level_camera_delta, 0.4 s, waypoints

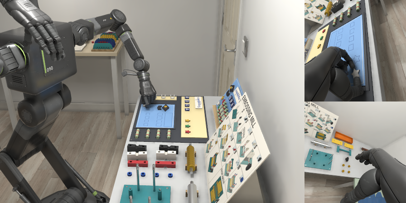R -295 269 868, 0 100 0, 89 1 -45, 96, tips 15 -12 123, 21 106 124, 4 106 125, -13 107 122, -28 104 102. L -55 821 1624, 0 100 0, -30 0 95, 12, tips 18 -28 106, 18 -66 107, 6 -45 63, -10 -43 56, -22 -42 51. Base. Camera 818, -1 44 90, 100 2 0

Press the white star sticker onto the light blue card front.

R500500500 L500500500500500500508t499506501i499494500m500502507r500502504l500501504 B500500500
